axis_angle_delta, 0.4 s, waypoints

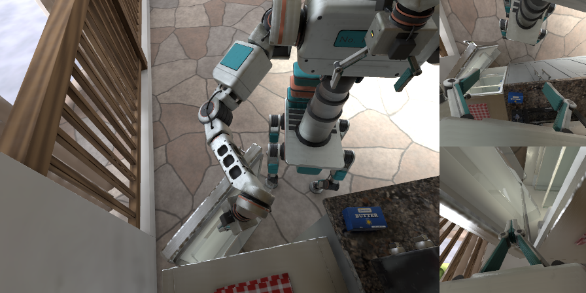R 666 -411 853, 10 -36 -93, 84 53 -11, 0. L 338 -59 1204, 0 0 -100, 0 100 0, 144. Camera 826 -338 1663, -50 -14 -85, -14 99 -7

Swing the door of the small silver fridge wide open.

right position: -1.9 -3.8 -7.2; rotation: -0.79 0.56 0.26 5.0; gripper: 0.0
left position: 0.0 0.0 0.0; rotation: -0.39 0.92 0.04 0.1
